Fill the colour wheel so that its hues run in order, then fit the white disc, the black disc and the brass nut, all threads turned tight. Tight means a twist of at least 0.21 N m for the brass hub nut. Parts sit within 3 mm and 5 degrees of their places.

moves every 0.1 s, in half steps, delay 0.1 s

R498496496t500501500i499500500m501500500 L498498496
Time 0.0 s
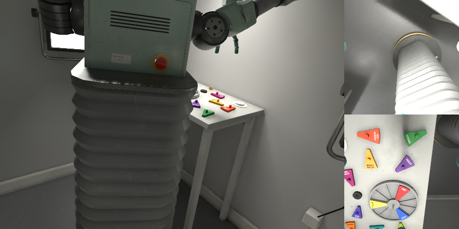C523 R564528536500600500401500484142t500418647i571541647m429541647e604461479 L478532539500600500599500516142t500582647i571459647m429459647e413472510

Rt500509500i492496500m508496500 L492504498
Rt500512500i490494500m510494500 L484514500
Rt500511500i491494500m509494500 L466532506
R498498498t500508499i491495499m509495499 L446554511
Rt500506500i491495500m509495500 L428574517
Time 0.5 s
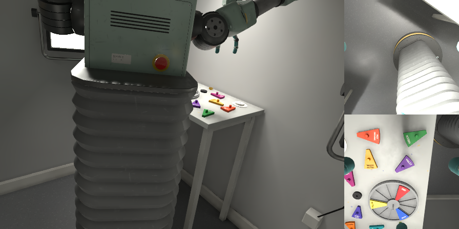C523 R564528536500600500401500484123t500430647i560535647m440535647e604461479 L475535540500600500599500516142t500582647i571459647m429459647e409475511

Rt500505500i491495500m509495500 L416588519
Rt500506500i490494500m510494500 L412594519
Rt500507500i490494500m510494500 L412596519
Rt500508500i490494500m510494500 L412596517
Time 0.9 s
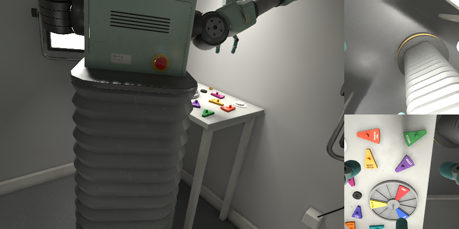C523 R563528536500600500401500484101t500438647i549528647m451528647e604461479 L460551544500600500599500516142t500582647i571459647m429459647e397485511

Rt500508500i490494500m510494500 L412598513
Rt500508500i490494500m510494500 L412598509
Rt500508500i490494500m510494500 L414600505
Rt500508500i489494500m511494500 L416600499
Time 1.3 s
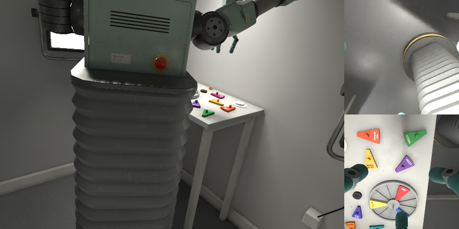C523 R564528536500600500401500484077t500447647i538522647m462522647e604461479 L445569547500600500599500516142t500582647i571459647m429459647e386496508

Rt500511500i489494500m511494500 L418602495
Rt500512500i489494500m511494500 L418602487
Rt500512500i489494500m511494500 L420604483
Rt500512500i490494500m510494500 L424604475
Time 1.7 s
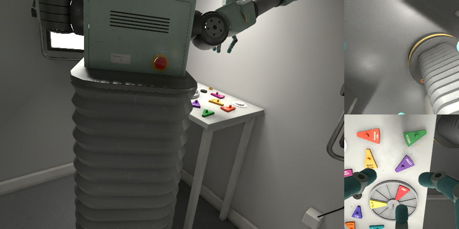C523 R563528536500600500401500484050t500460647i525515647m475515647e604461479 L431587546500600499599500516142t500582647i571459647m429459647e377507504

Rt500512500i495497500m505497500 L426604469
Rt500512500i495497500m505497500 L427604463
Rt500510499i498499499m502499499 L431604457
Rt500506497i489493495m511493495 L435604449
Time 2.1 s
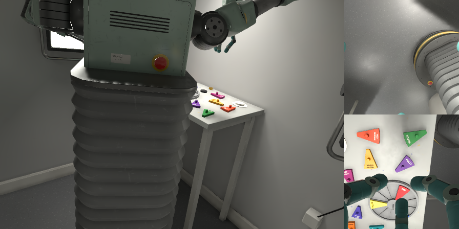C523 R564528536500600500401500484028t500475647i518511647m482511647e604461479 L418606541500600500599500516142t500582647i571459647m429459647e369519498

Rt500504500i499499500m501499500 L439604445
Rt500504499i494496498m506496498 L441602439
Rt500511496i489494493m511494493 L445600433
Rt500499500i501501500m499501500 L447598427
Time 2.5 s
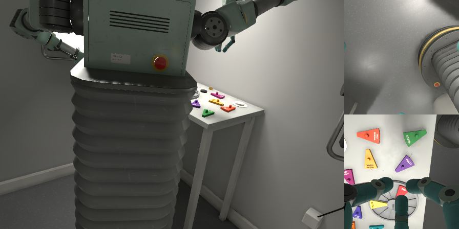C523 R563528536500600500401500484016t500481646i512507645m488507645e604461479 L407625532500600500599500516142t500582647i571459647m429459647e363529490

Rt500498502i506504503m494504503 L453596423
L455594419
L459592415
L463590411
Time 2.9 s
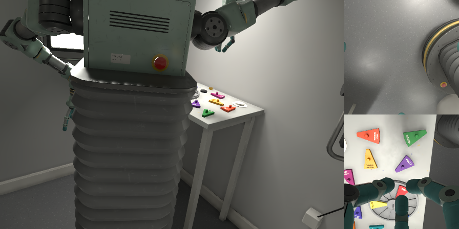C523 R563528536500600500401500484020t500481646i515509646m485509646e604461479 L399643518500600500599500516142t500582647i571459647m429459647e359539480

L467588408
L469586404
L473584402
L475582398
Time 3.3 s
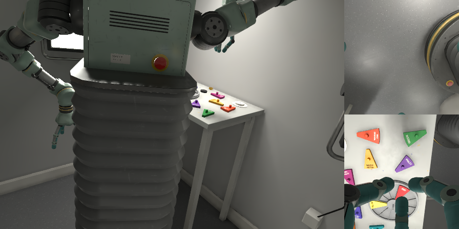C523 R563528536500600500401500484022t500480647i516509647m484509647e604461479 L392659502500600500599500516142t500582647i571459647m429459647e357548470

L477580396
L479578394
L483576394
L485576392
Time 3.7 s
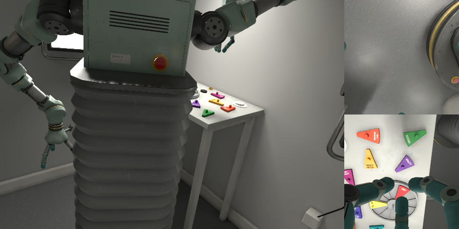C523 R563528536500600500401500484022t500480647i516509647m484509647e604461479 L388673484500600500599500516142t500582647i571459647m429459647e357557459

L485574392
L484574390
L485574392
L484574390
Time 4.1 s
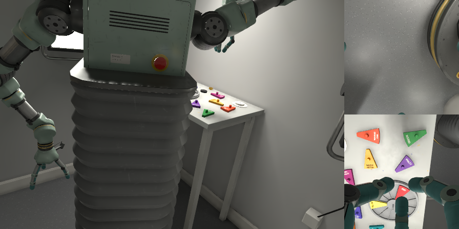C523 R563528536500600500401500484022t500480647i516509647m484509647e604461479 L385687465500600500599500516142t500582647i571459647m429459647e359566448

L487574392
L487572396e539554413
L487568400e545552411
L487554416e541542425
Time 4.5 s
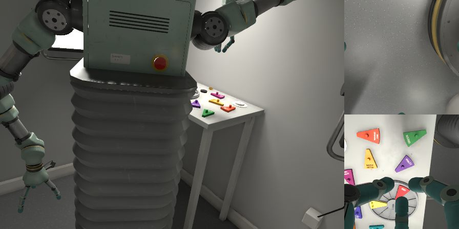C523 R563528536500600500401500484022t500480647i516509647m484509647e604461479 L383701447500600500599500516142t500582647i571459647m429459647e366576433

L491538438e533530450
L496522466502500500500
hold
hold
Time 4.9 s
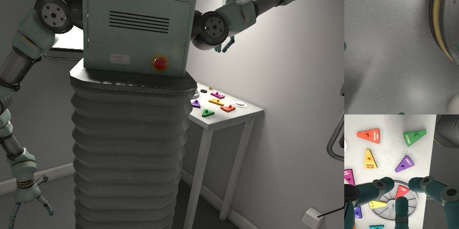C523 R563528536500600500401500484022t500480647i516509647m484509647e604461479 L381707436500600500599500516142t500582647i571459647m429459647e370580426

L500498500
hold
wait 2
R500496496
R500494494
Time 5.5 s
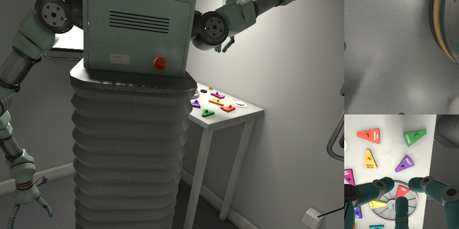C523 R563528536500600500401500484022t500480647i516509647m484509647e604461479 L381708436500600500599500516142t500582647i571459647m429459647e370580426

L500496500
hold
hold
hold
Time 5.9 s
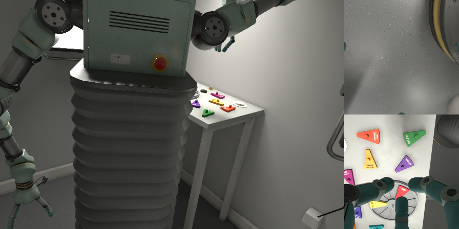C523 R563528536500600500401500484022t500480647i516509647m484509647e604461479 L381707436500600500599500516142t500582647i571459647m429459647e370580426

hold
B504503498
B511507495
B519512491
B526517488
B533522484
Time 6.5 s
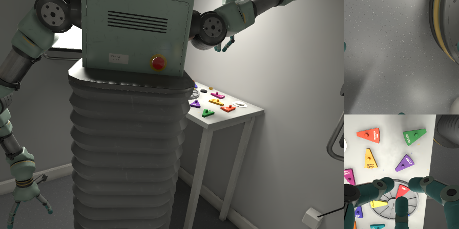C523 R562528538500600500401500486022t500480647i516509647m484509647e600461482 L378707442500600501599500515142t500582647i571459647m429459647e365580435

B539526481
B545530478
B550533476
B554535474
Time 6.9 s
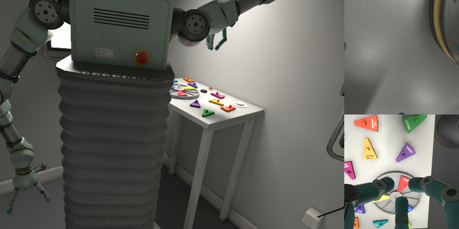C523 R554528549500600500400500491022t500480647i516509647m484509647e588461491 L365707463500600500600500509142t500582647i571459647m429459647e351580458

B558537473
B560539472
B562540471
B562540470
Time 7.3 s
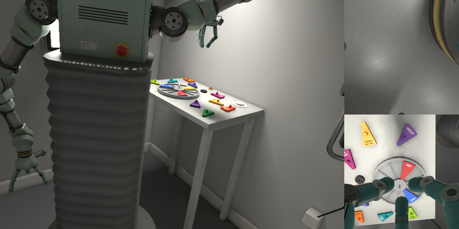C523 R543528567500600500400500500022t500480647i516509647m484509647e574461504 L348707498500600500600500500142t500582647i571459647m429459647e335580490

B563539470
B561539471
B559538472
B555536474
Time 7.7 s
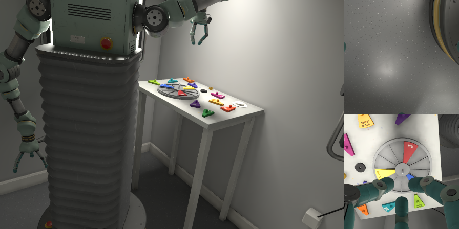C523 R536528582500600500400500508022t500480647i516509647m484509647e561461518 L336707527500600500600500493142t500582647i571459647m429459647e321580524

B551533476
B546530478
B540526480
B534522484
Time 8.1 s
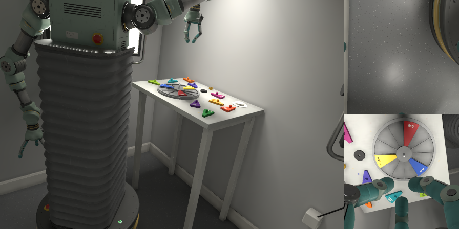C523 R530528596500600500401500514022t500480647i516509647m484509647e551461530 L327708556500600500599500486142t500582647i571459647m429459647e312580552

B527518487
B520513490
B513508494
hold
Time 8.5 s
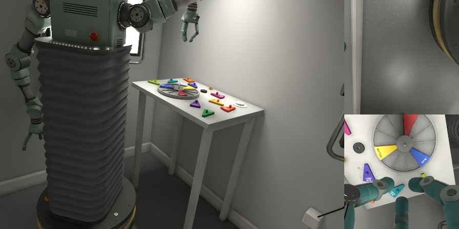C523 R527528603500600500402500518022t500480647i516509647m484509647e547461535 L323708570501600500598499482142t500582647i571459647m429459647e309580565

hold
hold
hold
hold
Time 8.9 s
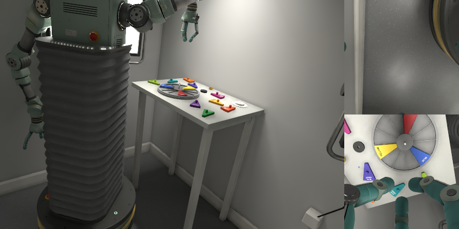C523 R528528603500600500402500518022t500480647i516509647m484509647e547461536 L323707570500600500598500482142t500582647i571459647m429459647e309580565

hold
hold
hold
hold
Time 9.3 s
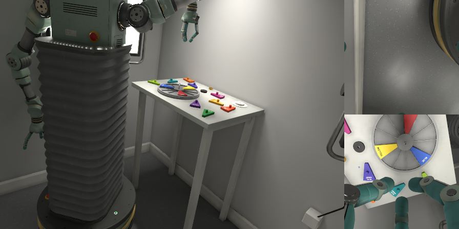C523 R528528604500600500402500518022t500480647i516509647m484509647e547461536 L323707571500600500598500482142t500582647i571459647m429459647e309580565

hold
hold
hold
hold
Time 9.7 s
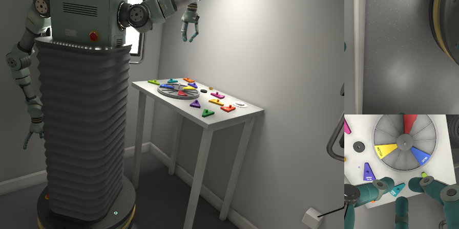C523 R528528603500600500402500518022t500480647i516509647m484509647e547461536 L323707571500600500598500482142t500582647i571459647m429459647e309580565

R502498496
R508498492500502500500
R516500484502506498500
R526504478502508498500
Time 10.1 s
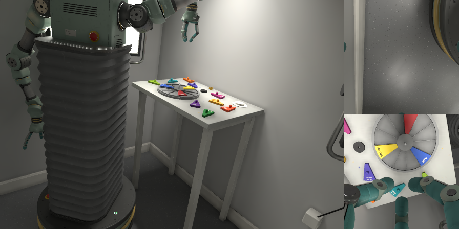C523 R529528603500600500402500519022t500480647i516509647m484509647e548461535 L323707571500600500598500482142t500582647i571459647m429459647e309580565

R536508470502510498500
R544512463500512500500
R547518457502514500500e515528454
R549526453502516500500
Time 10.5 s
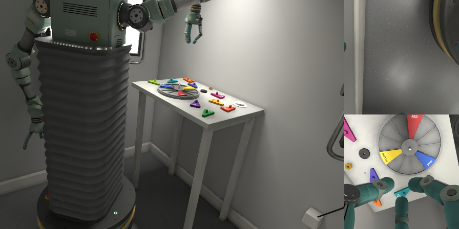C523 R535530598500600501403500525022t500481647i516509647m484510647e550466528 L323707571500600500598500482142t500582647i571459647m429459647e309580565

R547534451502516500500
R543542449500516502500
R537550451498514502500
R529558456498512504500e519570462
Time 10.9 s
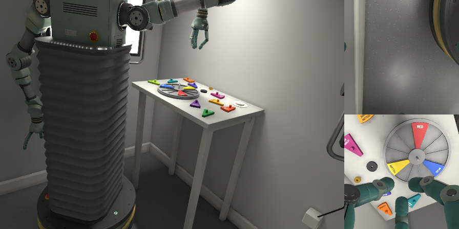C523 R544538589499600502406499535022t500481647i516509647m484510647e554475518 L323707571500600500598500482142t500582647i571459647m429459647e309580565

R518564464498510504500e522582470
R506570472498506506500e520586480
R496570482498502506500e518586492
R486572492498498506500e516590502
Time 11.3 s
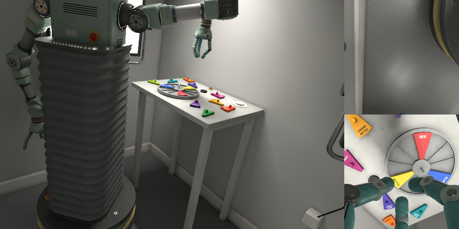C523 R547548584496600501408496539022t500481647i516509647m484510647e557490513 L323707571500600500598500482142t500582647i571459647m429459647e309580565

R474568504498494504500e514586518
R466566514498492504500e514582530
R460558523498490502500
R458550529500488500500e507572546
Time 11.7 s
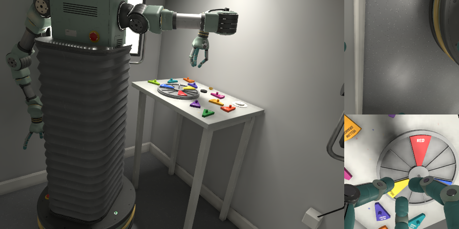C523 R543561585493600500407493536022t500481647i516509647m484510647e559504517 L323707571500600500598500482142t500582647i571459647m429459647e309580565

R456542533500484498500e505562554
R456534537500484496500e503548558
R458526537500484496500e501536556
R460518535502484494500e499526554
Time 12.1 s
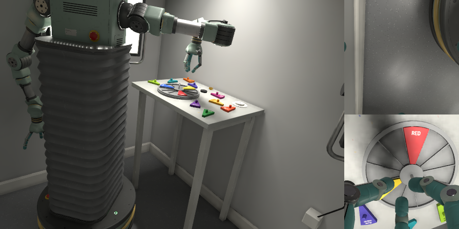C523 R535569591494600499404495528022t500481647i516509647m484510647e560513526 L323707571500600500598500482142t500582647i571459647m429459647e309580565

R464512530502484494500e497522550
R470506526502486494500e497516544
R476504522502490494500e497512538
R482502518502492494500e496508532
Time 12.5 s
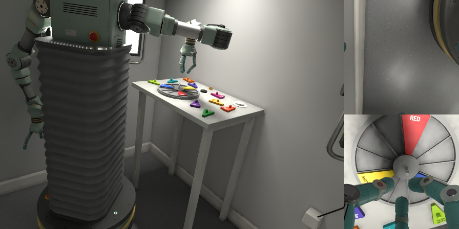C523 R530571597498600499402498519022t500481647i516509647m484510647e559516534 L323707571500600500598500482142t500582647i571459647m429459647e309580565

R486500512e498504522
hold
R496498500500498500500
hold
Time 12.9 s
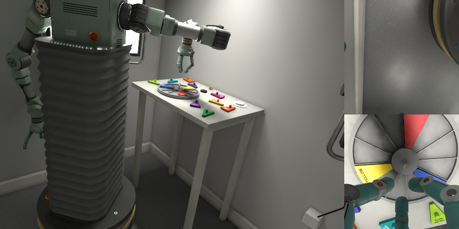C523 R528572599500600500401500516022t500481647i516509647m484510647e559517537 L323707571500600500598500482142t500582647i571459647m429459647e309580565

hold
hold
R508498492
R520500484
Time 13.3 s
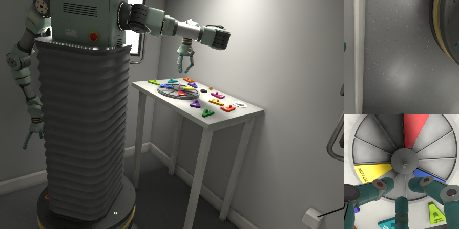C523 R528572599500600500401500515022t500481647i516510647m484510647e559517537 L323707571500600500598500482142t500582647i571459647m429459647e309580565

R542504465
R561508451500498500500
R579512437500494500500
R591512429502492500500
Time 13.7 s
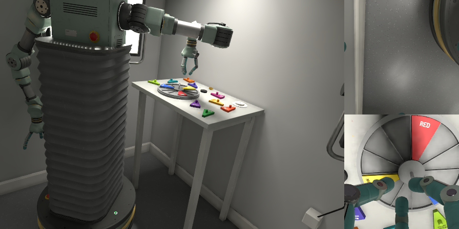C523 R538574592499600499401500514022t500481647i516510647m484510647e560512526 L323707571500600500598500482142t500582647i571459647m429459647e309580565

R595514425502492498500
R597514425500494498500
R595514425500494498500
R595512425500492500500
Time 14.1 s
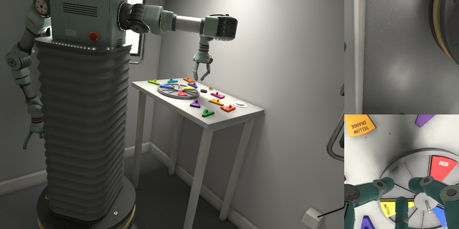C523 R555577579500600500400500510022t500481647i516510647m484510647e558502511 L323707571500600500598500482142t500582647i571459647m429459647e309580565

R595514425500492500500
R595514425500492500500
R597514425500492498500
R597514425500492498500e490484470
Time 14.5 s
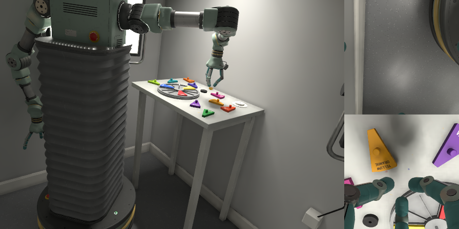C523 R572580566500600500400500505022t500481647i516510647m484510647e556496502 L323707571500600500598500482142t500582647i571459647m429459647e309580565

R595516425500494498500e492494476
R591524427500494500500
R579536435500494498500
R565546447500494498500
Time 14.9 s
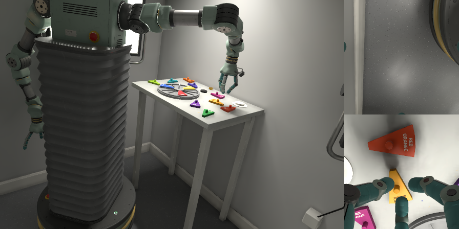C523 R589584553500600500400500501022t500481647i516510647m484510647e555495499 L323707571500600500598500482142t500582647i571459647m429459647e309580565

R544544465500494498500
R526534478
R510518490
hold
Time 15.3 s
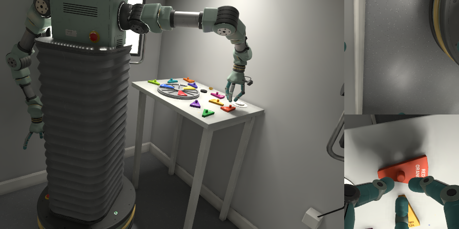C523 R595591548500600500400500498022t500481647i516510647m484510647e556498501 L323707571500600500598500482142t500582647i571459647m429459647e309580565

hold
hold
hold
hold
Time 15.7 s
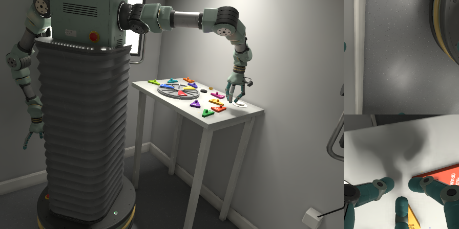C523 R595592548500600500400500498022t500481647i516510647m484510647e556498501 L323707571500600500598500482142t500582647i571459647m429459647e309580565

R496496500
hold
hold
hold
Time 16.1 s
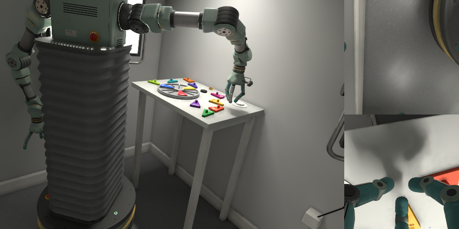C523 R595592549500600500400500498022t500481647i516510647m484510647e556498501 L323707571500600500598500482142t500582647i571459647m429459647e309580565

R494488498
R484480494
R460478485
R436484473
R418494465
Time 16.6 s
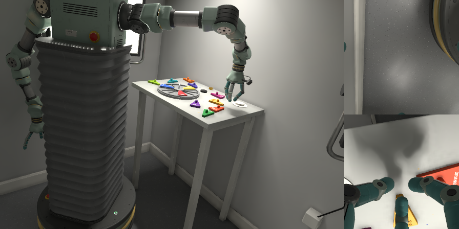C523 R591589547501600500400501498022t500481647i516510647m484510647e554494497 L323707571500600500598500482142t500582647i571459647m429459647e309580565

R416502465502500502500
R436510475e486488470
R462514487
R484512494
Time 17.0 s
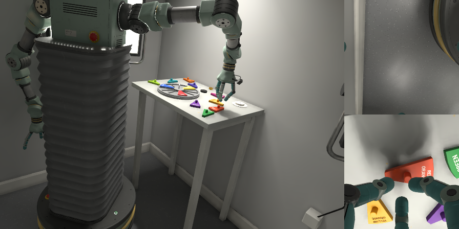C523 R578590542500600501400500498022t500481647i516510647m484510647e551490491 L323707571500600500598500482142t500582647i571459647m429459647e309580565

hold
hold
hold
hold
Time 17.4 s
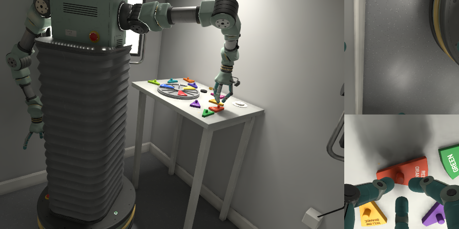C523 R577592542500600501400500498022t500481647i516510647m484510647e551491491 L323707571500600500598500482142t500582647i571459647m429459647e309580565

R500502498
R500512500
R502526500498500498500
R500536500
R500534498
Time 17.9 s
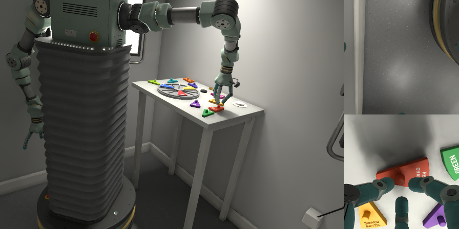C523 R577595542500600500400500498022t500481647i516510647m484510647e552493493 L323707571500600500598500482142t500582647i571459647m429459647e309580565

R498524498
R498512498
R498502498
hold
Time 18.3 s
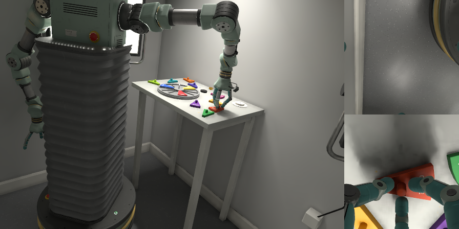C523 R578599542500600500400500498022t500481647i516510647m484510647e553494495 L323707571500600500598500482142t500582647i571459647m429459647e309580565

hold
Rt500505500i495497500m505497500
R498496498500498500500
R498496498500496500500t500505500
Rt500501499i498499499m502499499
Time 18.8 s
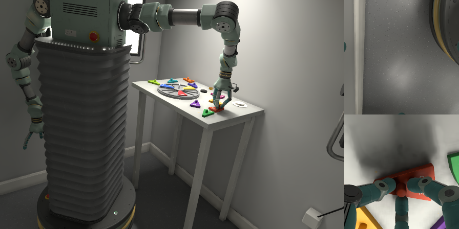C523 R578599542500600500400500498013t500485647i512507647m488507647e553494495 L323707571500600500598500482142t500582647i571459647m429459647e309580565

Rt500506497i492495496m508495496
R498494498t500511495i486492492m513492492
R498484498500498500500t500515493i481489488m519489488
R498470500500496500500t500516492i480489487m520489487
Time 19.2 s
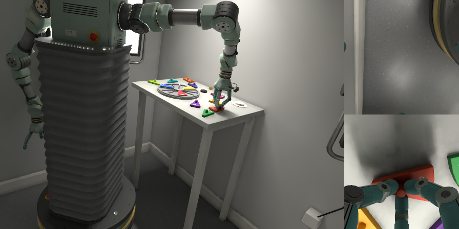C523 R578599542500600500400500496008t500487646i510506646m490506646e553494495 L323707571500600500598500482142t500582647i571459647m429459647e309580565

R492446504500480500500t500515492i482489487m519489487
R482430514500460500500t500514493i483489489m517490489
R462432535500440500500t500513493i484490489
R445448555500428500500t500512494i485490490m516491490e500490504
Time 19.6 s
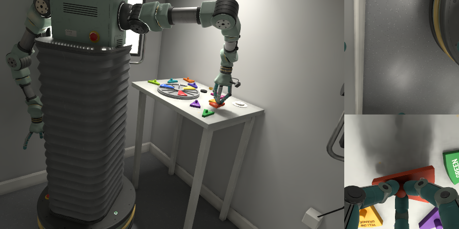C523 R576590544500600500402500481007t500488646i509506646m490506646e551489492 L323707571500600500598500482142t500582647i571459647m429459647e309580565

R429472571500420500500
R423488577500418500500m515491491
R421496577500418500500t500512494i486491491
R423498577500420500500t500511494
